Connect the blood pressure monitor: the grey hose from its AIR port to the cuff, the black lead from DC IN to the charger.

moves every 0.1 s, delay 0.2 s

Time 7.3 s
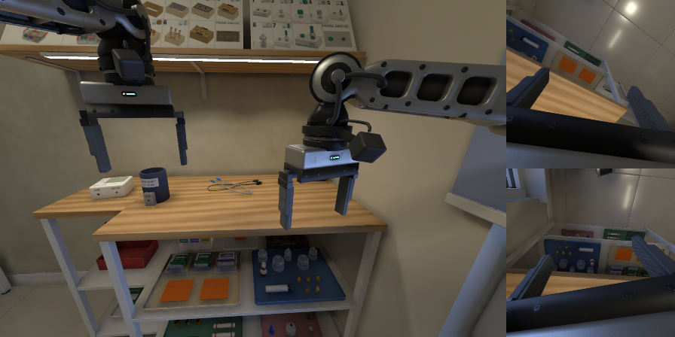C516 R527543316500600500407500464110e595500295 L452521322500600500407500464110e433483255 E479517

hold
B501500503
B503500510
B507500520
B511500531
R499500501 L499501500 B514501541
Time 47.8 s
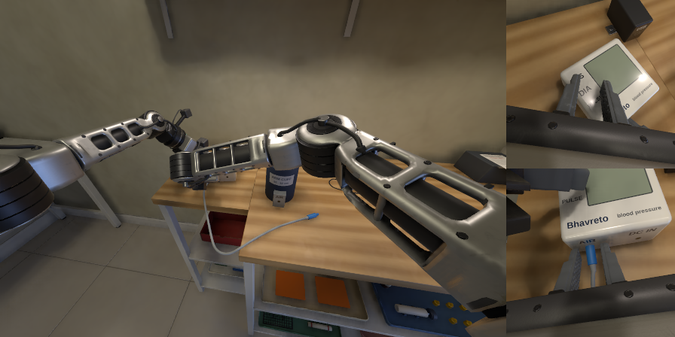C535 R460593366497571570600498506028e529532313 L458581387550571550571500429029e417538289 E488535

hold
R500495497 L500500499
R500488494
R502477490500499501500
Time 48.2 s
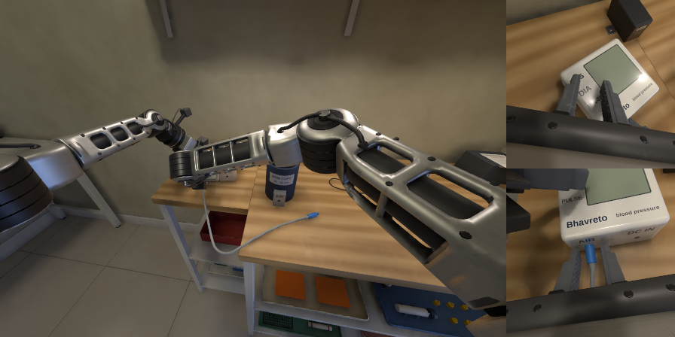C535 R460592366497571570600498506028e529530313 L458580387550571550571500429029e417536289 E488535

R506470487500497501509 L500499500
R517468489500493500500 L499494499
R528469491501487500520 L498488497
R538471494502483501500 L499481491
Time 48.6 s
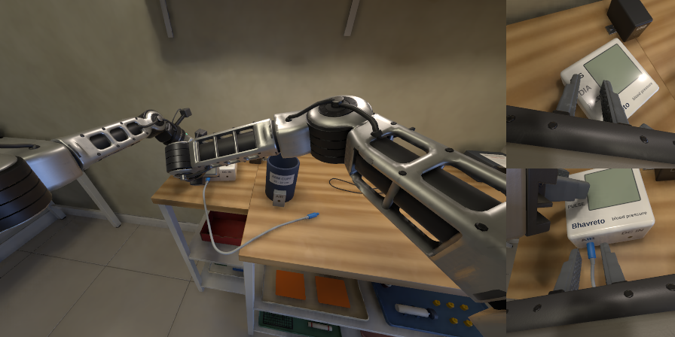C535 R462581361494571570600499510037e537522314 L458579387550571550571500429029e416536289 E488535

R543473495502480502511 L504478484499501501500
R545474495502479501500 L515484474498501502500e480479489
R545474494502478501509 L527494465497502502500e482478489
R545475493502478502500 L533499460497502503500
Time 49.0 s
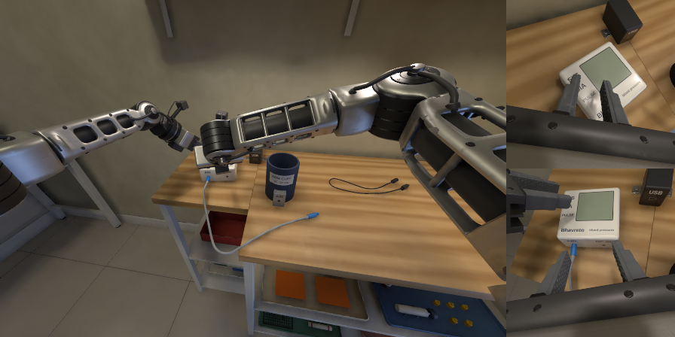C535 R478569358475569568594500535059e566514314 L458571382549572549570501429029e409529285 E488535

R546478493501478502507 L535500459497503503500
R547481494501478501500 L536500458497503503500
R547483494502478501504 L535501458496503503500
R546487493502479502500 L534501462497502503500
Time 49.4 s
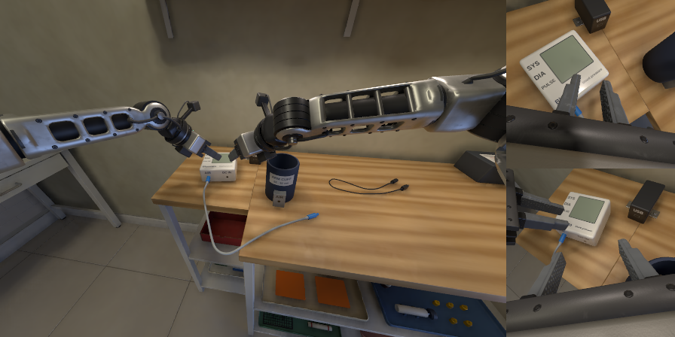C535 R497559355453566558578501563075e595515302 L472571365548576545568501427029e405521281 E488535

R544490493501480502500 L533502465497502503500
R544493494501480502500 L534503467497503502500
R545495493501479502500 L536503469498503501500
R548498492501477502500 L540504471499503500500e521485506
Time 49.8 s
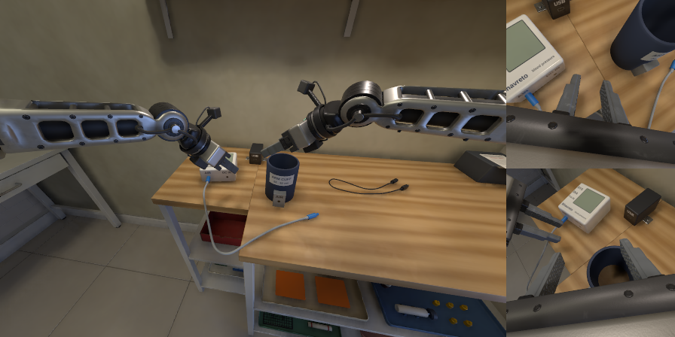C535 R515554353437564545559501581079e610520290 L485571351546579541566501425029e407515281 E488535

R551499491501476502503 L543505473500503500500
R551500490501476503500 L546506476500504499500
R549500490501476503500 L548508479501504498500
R541500492501480502500 L549509481502504497500
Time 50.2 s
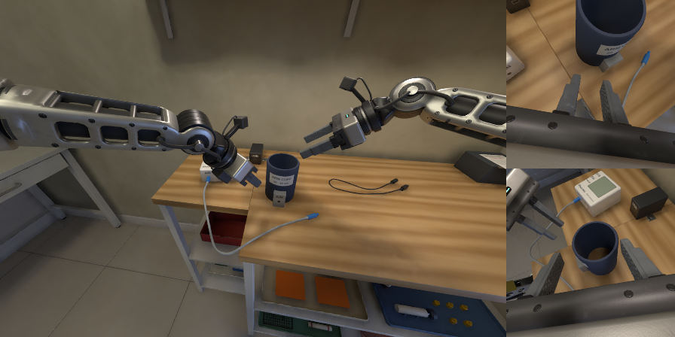C535 R535553350424561523530501595082e619528279 L502573339547580538563500422029e416509284 E488535

R529500494501486501500 L551510482502504497500
R516501496500492500500 L548511485502503497500
R506501499500496500500 L541514487502503497500e534507507
L528517491
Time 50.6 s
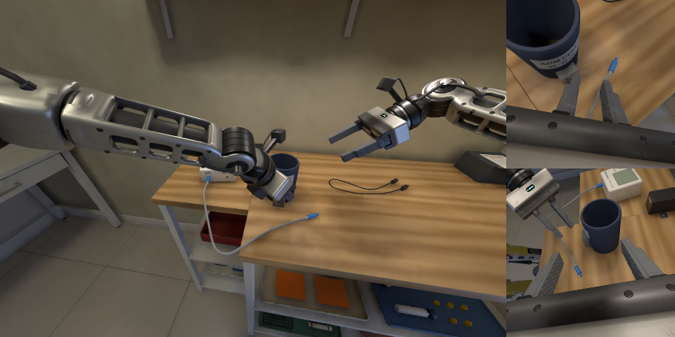C535 R554552346418557501501500600082e620530277 L526578329552577536557500418029e435510290 E488535

L513518496
L503513499
L499506500
hold
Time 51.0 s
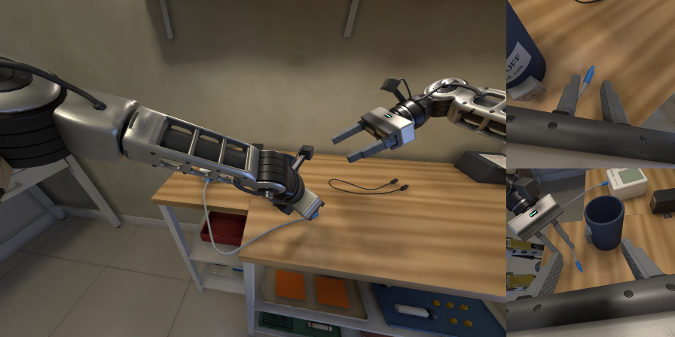C535 R554552346418557500499500600082e619530278 L536585326554576536556500417029e442514292 E488535

hold
hold
L502503501
L504506503
L507511505501500499500
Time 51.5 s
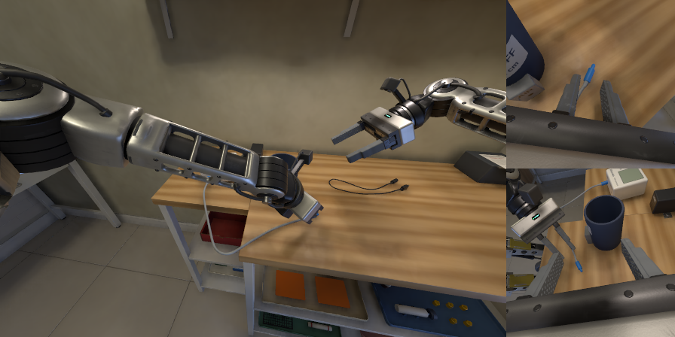C535 R554552346418557500499500600082e619530278 L536585326554576537556500417029e442514292 E488535

L509515506
L510517506
L509516505
L506515504
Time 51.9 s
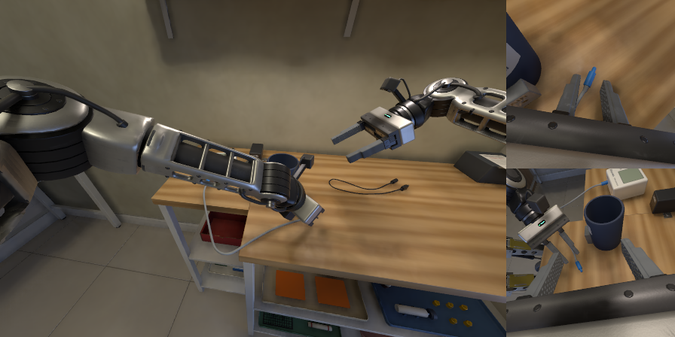C535 R554552346418557500499500600082e619530278 L539591329555575537556500417029e446520293 E488535

L503512503
L502508501
L501505500
hold
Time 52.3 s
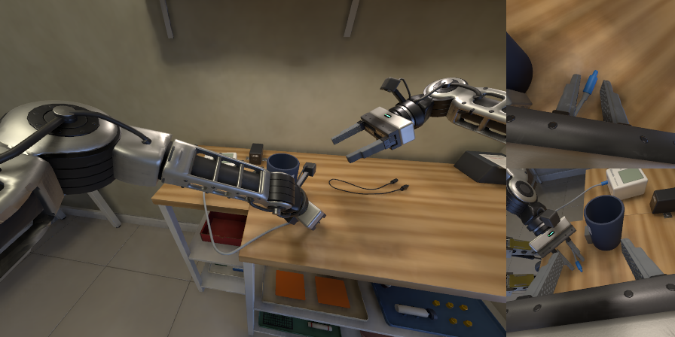C535 R554552346418557500499500600082e619530278 L541596330555575537556500417029e448523294 E488535

L500501501
hold
L500500500500500499471
hold
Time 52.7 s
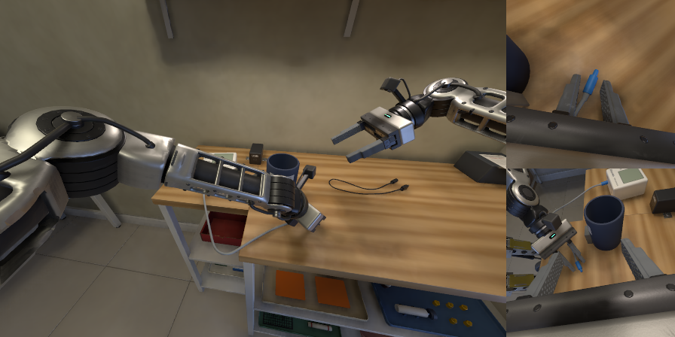C535 R554552346418557500499500600082e619530278 L541597330555575537556500417029e448525294 E488535

hold
hold
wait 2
R493500502 L500494500e502492499
R483501505 L499489500500498500500
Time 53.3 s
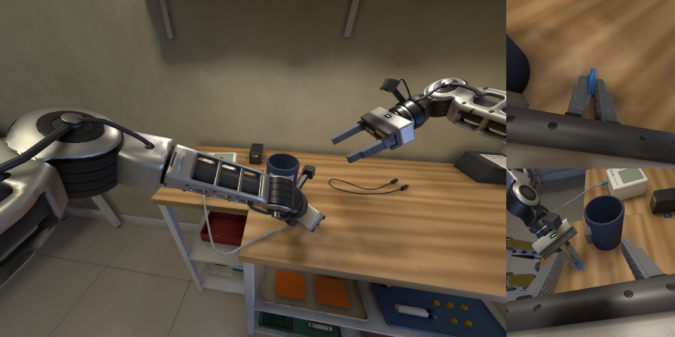C535 R554552346418557500499500600082e619530278 L541597330556574537556500417011e448525294 E488535

R469502509 L493489499500492501500
R459502513 L485493500500486501500
R453502515 L481496500500482500500
R452503515 L479498500500480499500
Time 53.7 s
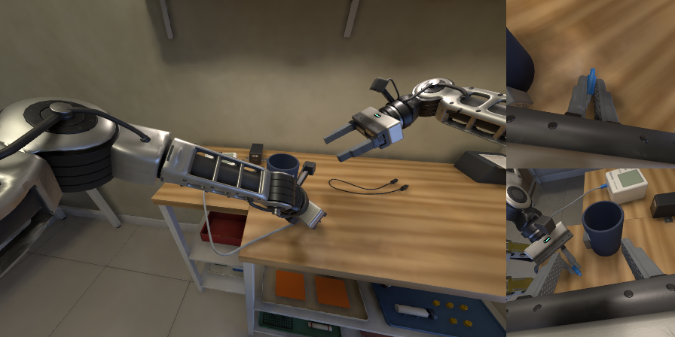C535 R545553349418557499499500600082e615529284 L539594330552575541562500422011e446521293 E488535

R458506512 L478498500500479500500e495500500
R466510508 L477498500500479500500e498499500
R477515505 L478498499500479500500e499499500
R485517502 L478499498500479500500e501500500
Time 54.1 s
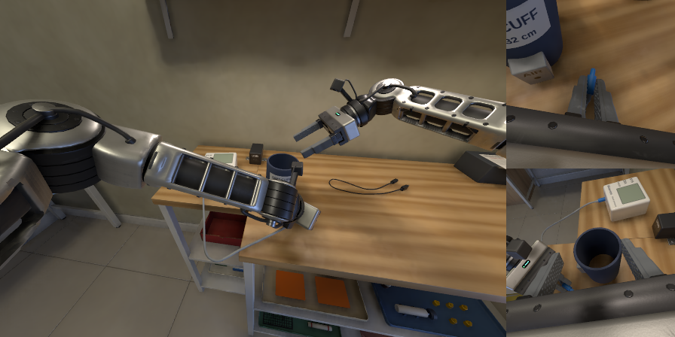C535 R526555354418557499499500600082e608528294 L530593330538575555582500443011e444522293 E488535

R491514500 L477499498500479501500e501500500
R495508500 L478499499500480501500e502500500
R498504500 L484501501500485500500e503501500
L490502503500490500500e503501500
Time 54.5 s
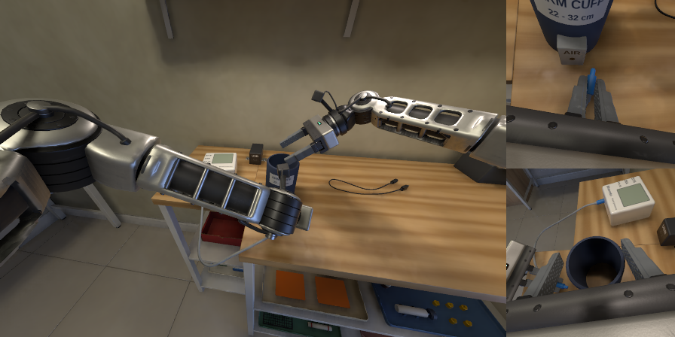C535 R520561355418557499499500600082e606530296 L520592329520574564596500471011e444522293 E488535

L495502503e503500500
L498501501500498500500
hold
hold
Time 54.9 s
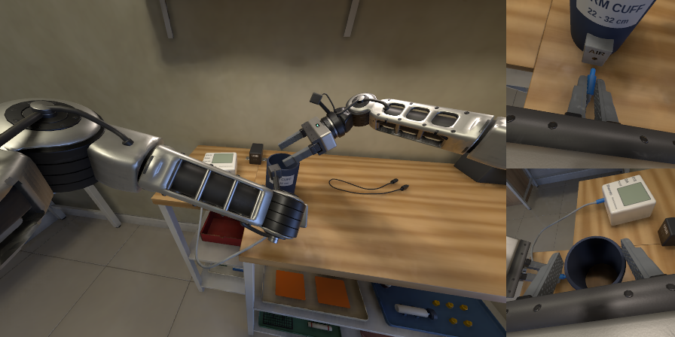C535 R520561355418557500499500600082e606530296 L517593330511574566599500483011e444522293 E488535

hold
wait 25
R500502500 L501500500
R500505500 L501500501
R500509500 L501500502
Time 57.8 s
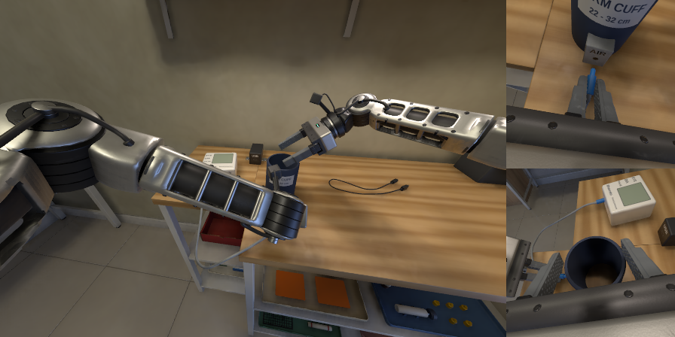C535 R520562355418557500499500600082e606530296 L517593330511574566599500483011e445522294 E488535

R500511500 L500501503499500500500
R500512500 L501501503
R500513500e500500499 L501500504
R501517500 L501501504499500500500
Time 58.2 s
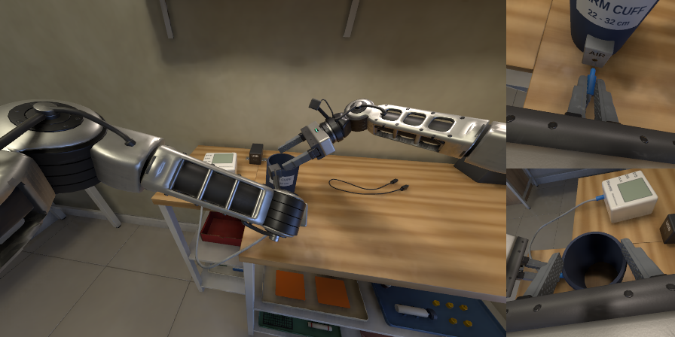C535 R519565355417556500499500600082e606532296 L517593331511575565599500483011e445523294 E488535

R501521500 L501501504
R501523500500500497500 L501501504
R502524500
R502525500
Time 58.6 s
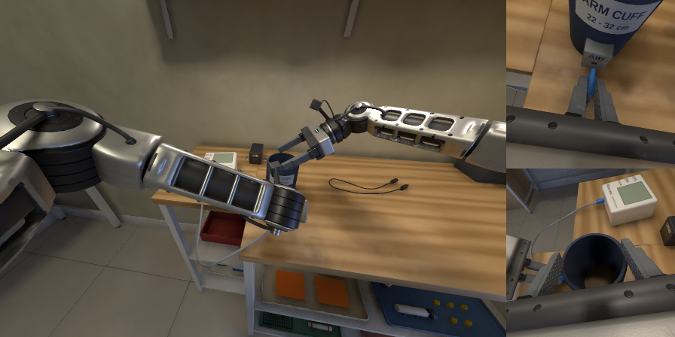C535 R519564356416554500500500600082e606531297 L517592333511575565599500483011e445523294 E488535

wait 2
R502525499
hold
L500501503
L500501504
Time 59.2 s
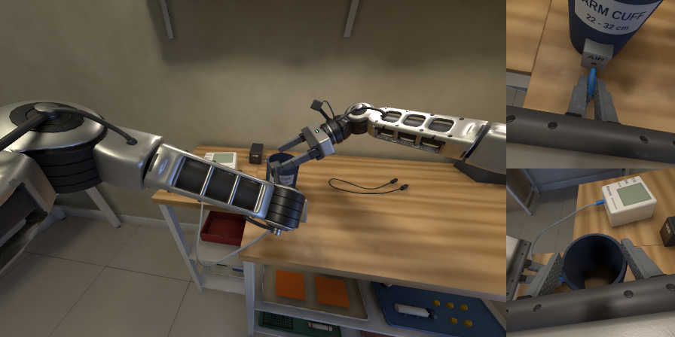C534 R519564356415553500500500600082e606531297 L517592333511575565599500483011e445523294 E488535

hold
hold
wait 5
L501501503
hold
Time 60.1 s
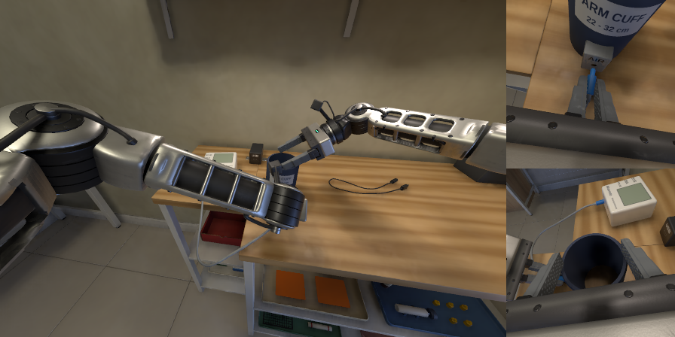C534 R519564356415553500500500600082e606531297 L517592333511575565599500483011e445523294 E488535

L501502503
L501502504
L501502505
L501501506
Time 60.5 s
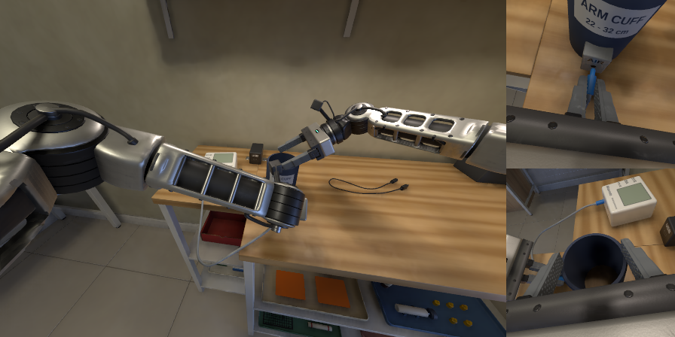C534 R519564356415553500500500600082e606531297 L518592334511575565599500483011e445523294 E488535

R501525499 L501501507
R501525498 L502501509
R502525498 L502502511
R502525498 L502502513
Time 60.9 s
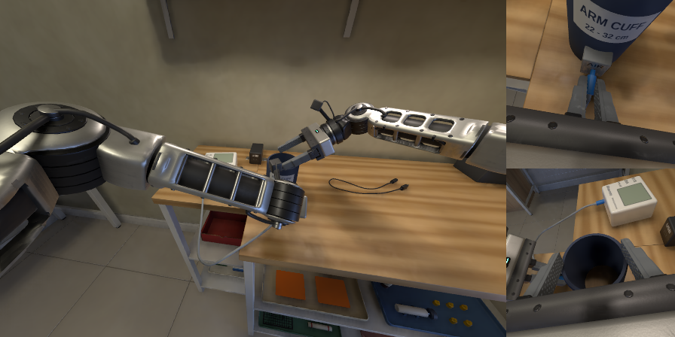C534 R519564356415553500500500600082e606531297 L518592336511576565599500484011e446523295 E488535

L503502514
R502525499 L503502515
L502502513
L503502514501500499500
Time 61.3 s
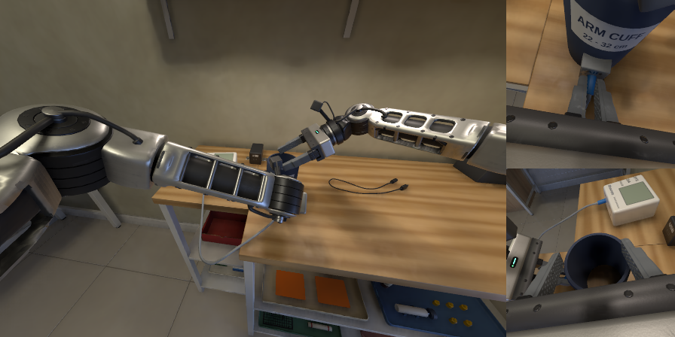C534 R519564355415553500500501600082e607531297 L518592338511576564599500484011e446524295 E488535

hold
hold
R502524501 L502502512
R502524502 L502502510
R502524503 L501502507
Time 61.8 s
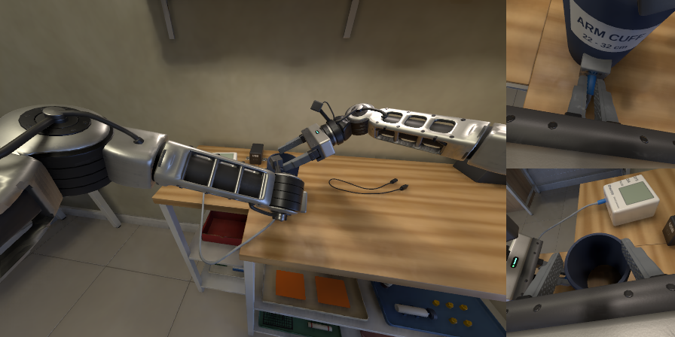C534 R519564355415553500500501600082e607531297 L518592338510577563599500484011e446524295 E488535

R503524504 L501502504
L501501502
L501501500
hold
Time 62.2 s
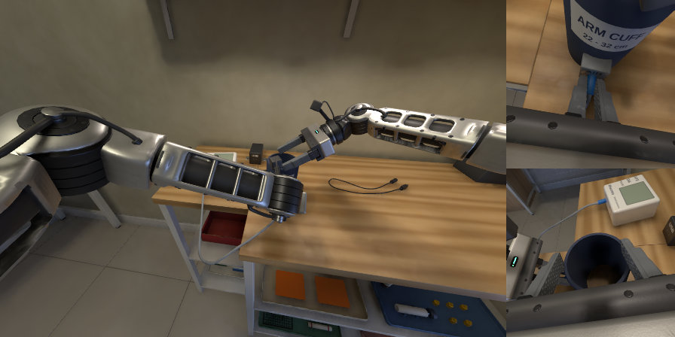C534 R519564355415553499499501600081e606531297 L518592338511576564599499484011e446524295 E488535

hold
R502518504 L501501501500500500516
R502510504
R502502504 L500501502
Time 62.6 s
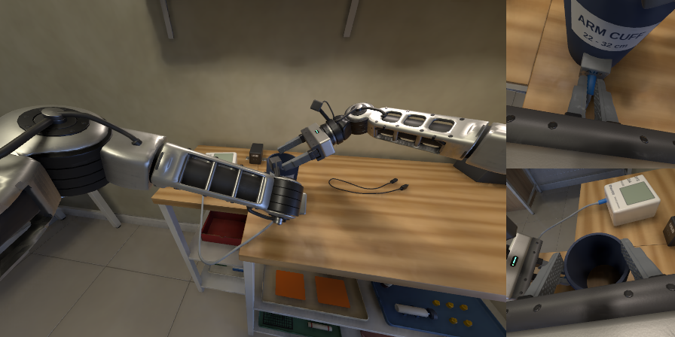C534 R519564355415553499499501600081e606531297 L518592338511576565599499484011e446524295 E488535

R502494504 L500501502e502497500
R501493502
hold
R500500500
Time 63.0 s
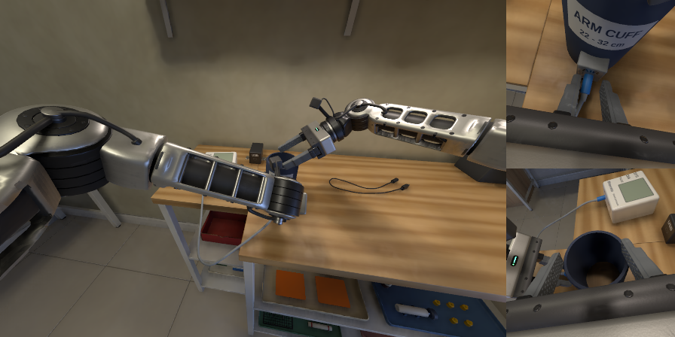C535 R520563355418557499500501600082e606529296 L518593337511576565599499484027e446523294 E488535

hold
hold
hold
L500501499
L500501498
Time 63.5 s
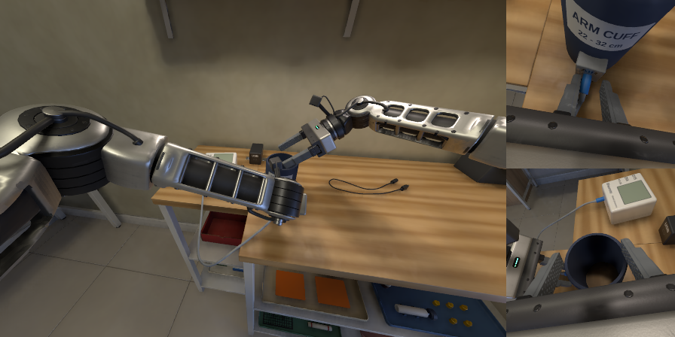C535 R520563355418557500500500600082e606529296 L518593337511576565599499484027e446524294 E488535

hold
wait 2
L500501499500500500512
L500501498500500500525
L500500498
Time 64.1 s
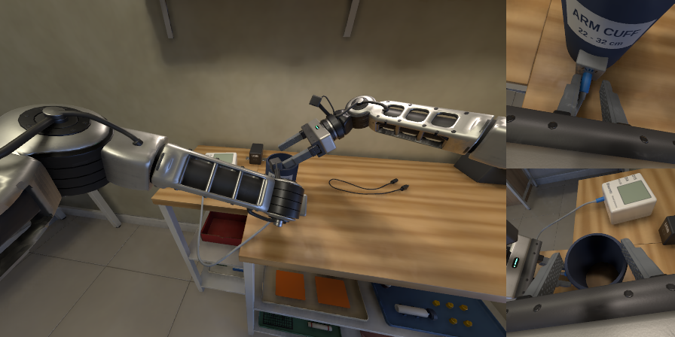C535 R520563355418557500500500600082e606529296 L518593337511576565599499484028e446524294 E488535

L499500499500500500513
L499500499
L500500499500500500514
L500500499
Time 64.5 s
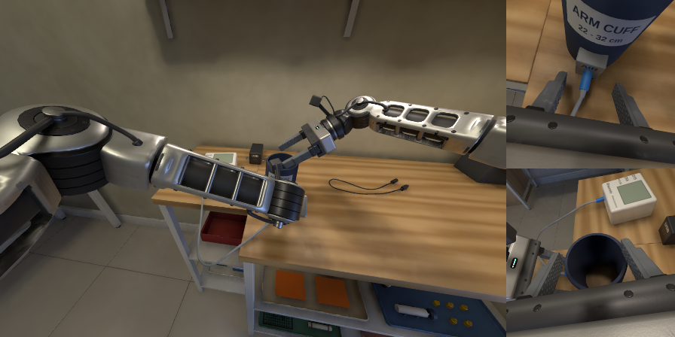C535 R520563355418557500500500600082e606529296 L518593336511576565599499484066e446524294 E488535

hold
hold
hold
R502493500 L500495498
R506486501500501500496 L499488496
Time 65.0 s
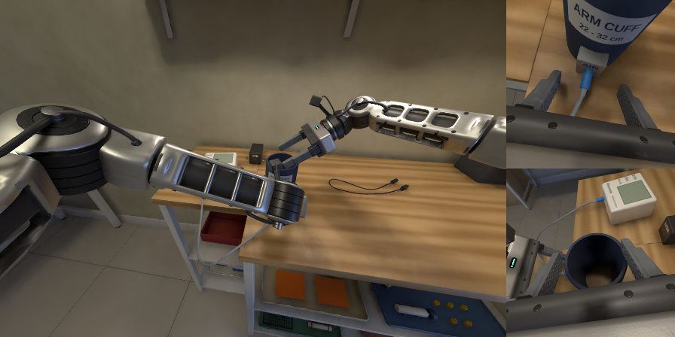C535 R520563355418557500500500600082e606529296 L518593336511576565599500484080e445524294 E488535

R512481502500504500500 L498478494
R518482503500509499488 L496471494500501500490
R526491505500518499500 L488469499500503500500
R534503508499527499490 L479472507501505500483e471480493
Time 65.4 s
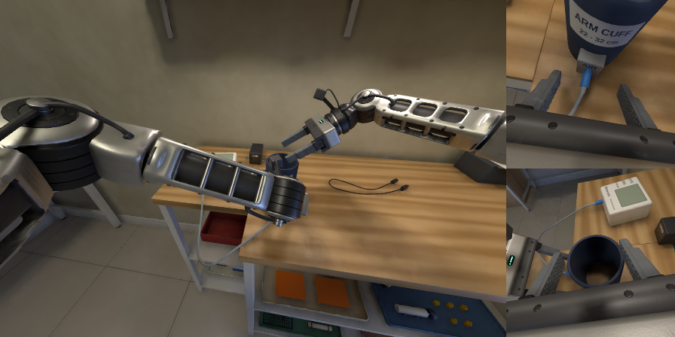C535 R523557356418557503504500600068e609527293 L517586334511576565599499484079e443519293 E488535

R538510509499531499500 L469477517501508500500
R539511509499532499490 L462481524501510500487
R540511509499532499500 L459484527501511500500
R541511509499532499491 L458484528502512500492
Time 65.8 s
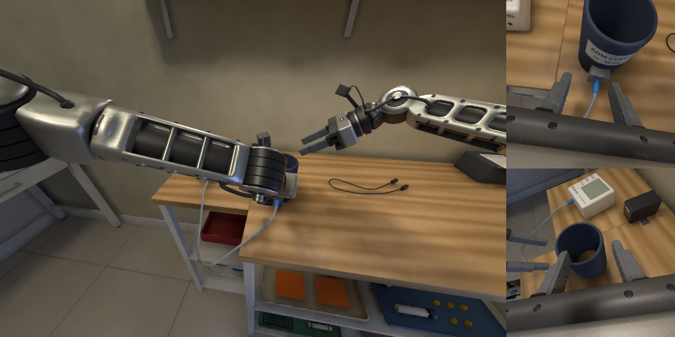C535 R538558359427559534542500591048e619529279 L507575338517575564597500474040e427512289 E488535

R542511508499532499500 L458484528502512499500e459497482
R542511508499532499493 L458484527502512499500
R542511508499532500500 L459483527502512499500
R543513507499533500496 L459483527501511500500
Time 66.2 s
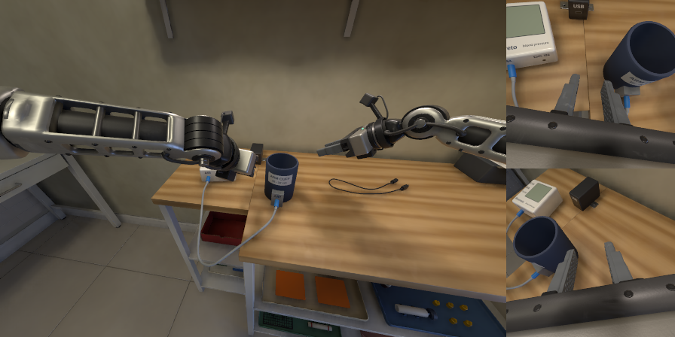C535 R555563363451561562579501562032e624532268 L489568350529573562591500458031e409512282 E488535

R544512506498533499500 L460484526501511500500
R544511505498533499500 L464486524502511500500
R544511505499533500500 L472490518502508500500
R544511504499533500500 L483494511501505500500
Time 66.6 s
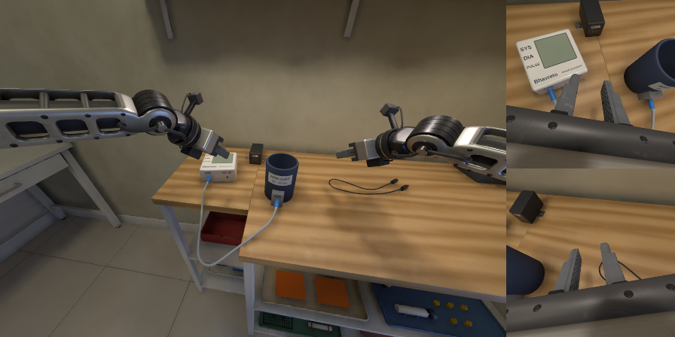C535 R571567365480562576597501525028e625533265 L474562360538572558584500446031e402514277 E488535

R544511503499533500500 L492497505
R543511502499533501497 L498500502500501500500
R542511501498532501500
R543511500498532500500e492494519 Le500501500
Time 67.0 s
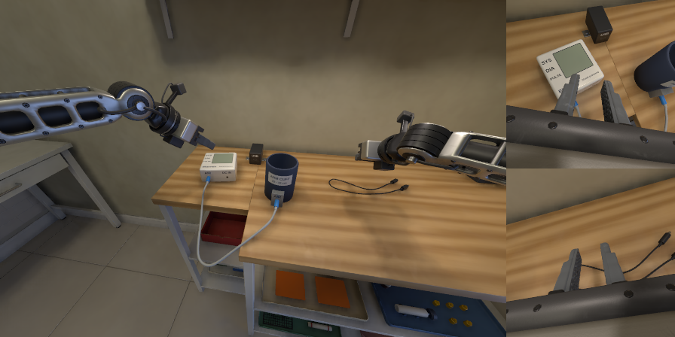C535 R592573367522563574596501471028e623533269 L465559365543571556579500439031e399518276 E488535

R542511499498532500500e490493521
R541511499499532500500e489494522 L500500500
R536515498499529501500
R529517498499524501500
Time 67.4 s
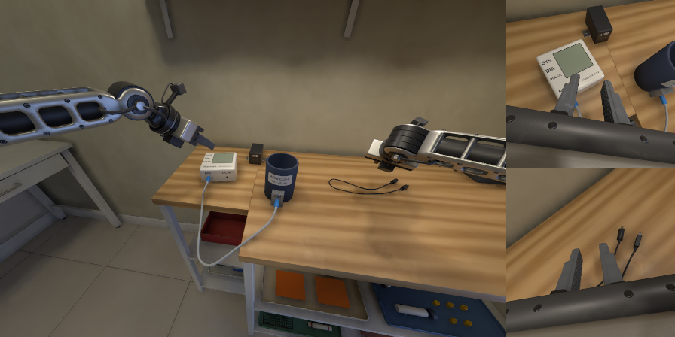C535 R608576367549565558576501435025e621531276 L465559365543571556579500438031e399518276 E488535

R517518499499514500500
R506518500
R501512500500501500500
hold
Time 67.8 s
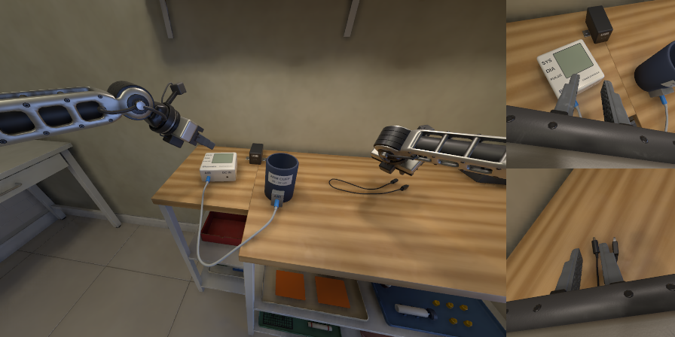C535 R621584366565566537549500413025e616531284 L465558365543571556579500439031e399518276 E488535

hold
hold
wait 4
R502502501
R505505502
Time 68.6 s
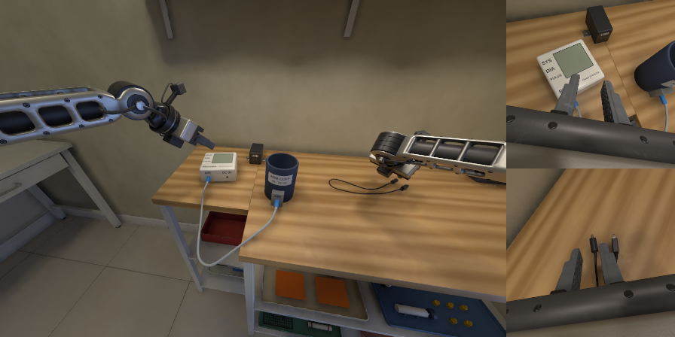C535 R621586367565566537549500413025e616531284 L465558365543571556579500438031e399518276 E488535

R509510504
R511513506
R511515506499499501500
R510515505
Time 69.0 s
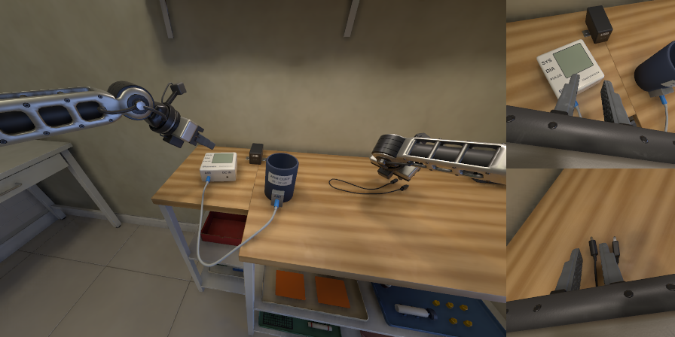C535 R623589368565566537549500413025e616532284 L465558365543571556579500438031e399518276 E488535

R507513503
R504511502
R502508502
R501505501
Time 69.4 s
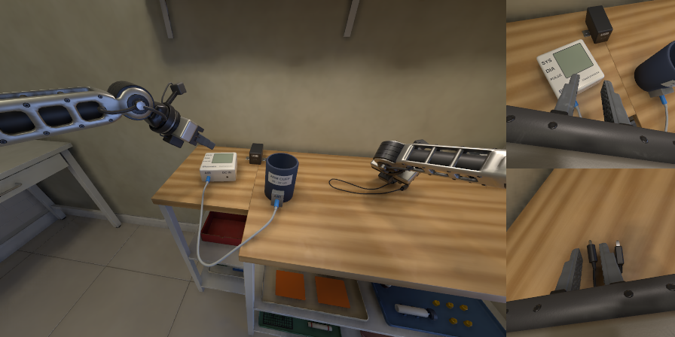C535 R627596370564567537549500413025e614534286 L465558365543571556579500438031e399518276 E488535

hold
R500501500
R500500500500500500475
R500500500
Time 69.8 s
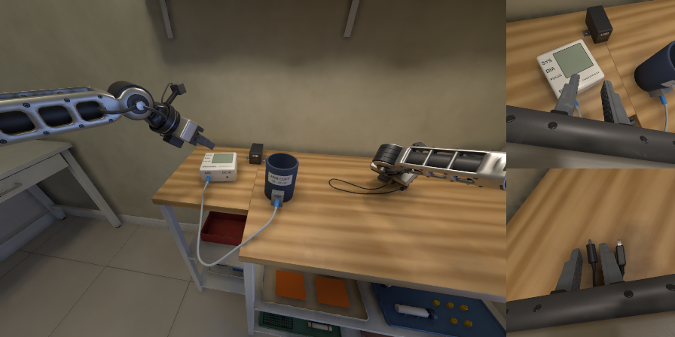C535 R628597370564567537550500413025e614534286 L465558365543571556579500438031e399518276 E488535

hold
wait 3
R499496500
R497490500
R492482499
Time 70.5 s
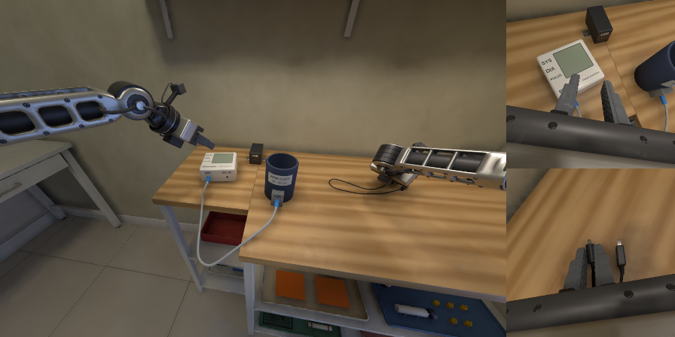C535 R627597370564567537550500413011e614534286 L465558365543571556579500438031e399518276 E488535

R488476497500499500500
R480472494499495501500
R473471489498490502500
R465471485497486502500
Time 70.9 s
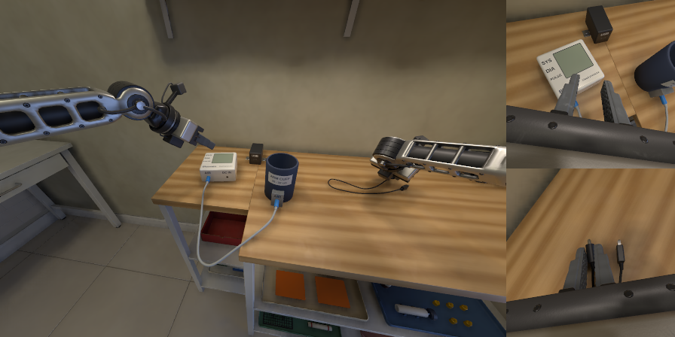C535 R623589369564567538551500414011e616532284 L465559365543571556579500438031e399518276 E488535

R460472482496483502500
R456472480496482503500
R456473479496482503500
R456473479496481503500
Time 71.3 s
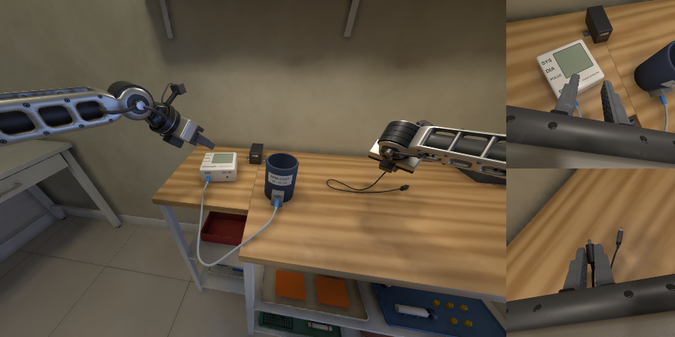C535 R608576362552571547569498427011e620530276 L465559365543571556579500438031e399518276 E488535

R455473480495481503500e502492493
R455473479495481503500
R454475479496481503500
R454479479496482503500
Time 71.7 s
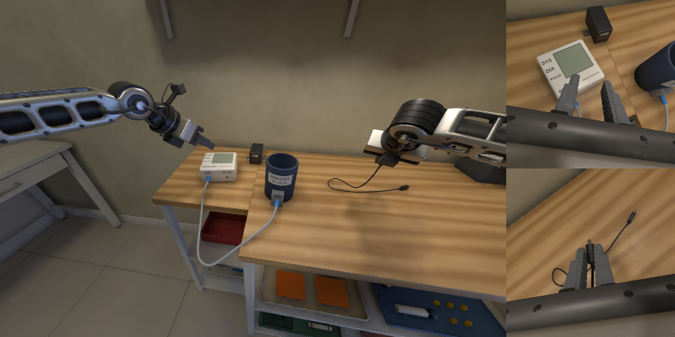C535 R589564353535576555586498449011e622528273 L465558365543571556579500438031e399518276 E488535

R452481479496482502500
R451484479496481501500
R450488479496481501500
R449492479497482502500e488485516
